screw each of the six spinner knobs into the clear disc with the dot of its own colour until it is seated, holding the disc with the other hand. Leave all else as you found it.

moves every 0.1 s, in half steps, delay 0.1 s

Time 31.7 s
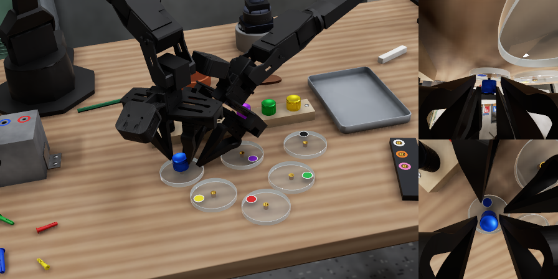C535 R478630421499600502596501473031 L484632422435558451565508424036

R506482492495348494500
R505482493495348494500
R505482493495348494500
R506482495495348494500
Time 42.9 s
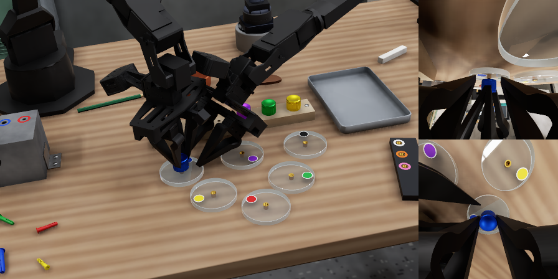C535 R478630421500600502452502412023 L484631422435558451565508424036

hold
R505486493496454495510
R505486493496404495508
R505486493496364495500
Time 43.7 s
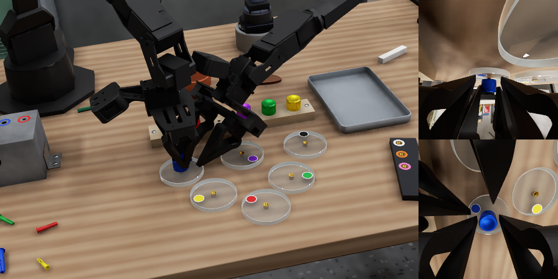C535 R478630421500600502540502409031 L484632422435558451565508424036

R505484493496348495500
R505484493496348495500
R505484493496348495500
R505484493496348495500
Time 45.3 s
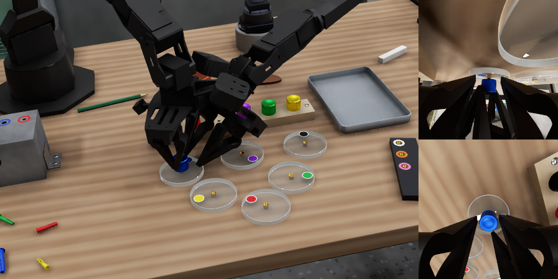C535 R478630421500600502518498598031 L484632422435558451565508424036

R506486495497596497500
R505486493499636498500
R505486493497648500500
R505486493497652500500
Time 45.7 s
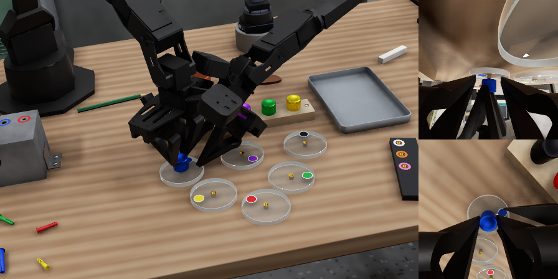C535 R478630421500600502565499576024 L484632422435558451565508424036

R505486493497654500500
R505486493497654500500
R505486493497652500500
R505486493497652500500
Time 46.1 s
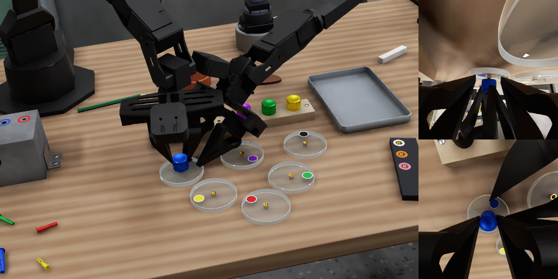C535 R478630421500600502599501487023 L484631422435558451565508424036

R505486493497652500500
R505486493497652500500
R505486493497652500500
R505486493497652500500
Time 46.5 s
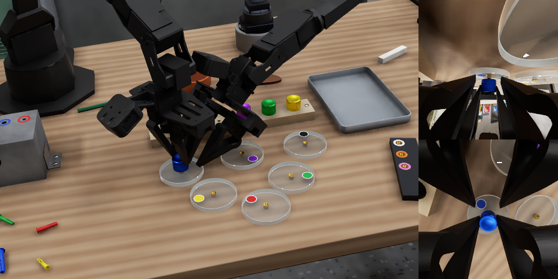C535 R478630421500600502563502422023 L484631422435558451565508424036

R503486495497652500500
R503486495497652500500
R503486495497644500500
R503486495497604497500
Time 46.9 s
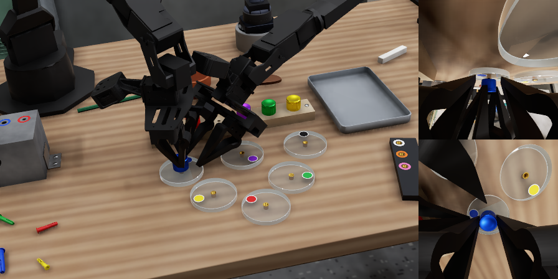C535 R478630421500600502480502402023 L484631422435558451565508424036

R505486493497558497500
hold
hold
R505486493496454495510
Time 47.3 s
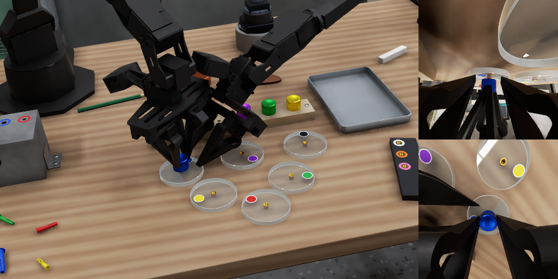C535 R478630421500600502448502414023 L484631422435558451565508424036

R505486493496404495508
R505486493496364495500
R503486495496352495500
R505486493496350495500
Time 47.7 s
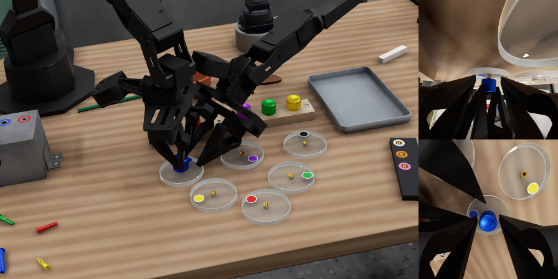C535 R478630421500600502498502400031 L484632422435558451565508424036

R505486493496348495500
R506484495496348495500
R506484495496348495500
R506484495496348495500
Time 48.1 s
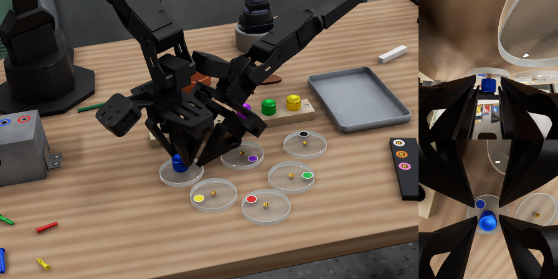C535 R478630421500600502575501434031 L484632422435558451565508424036

R505484493496348495500
R505484493496348495500
R505484493496348495500
R506484495496348495500
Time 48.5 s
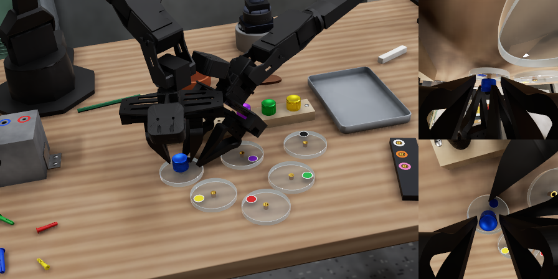C535 R478630421500600502599500516031 L484632422435558451565508424036

R506484495496346495500
R506484495496346495500
R506484495496354495500
R506484495496396495500
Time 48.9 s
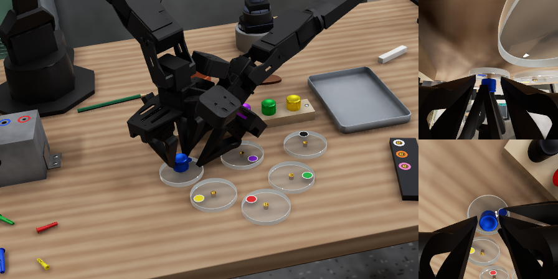C535 R478630421499600502550499586031 L484632422435558451565508424036

R506484495496444495500
hold
hold
R506486495497546497468
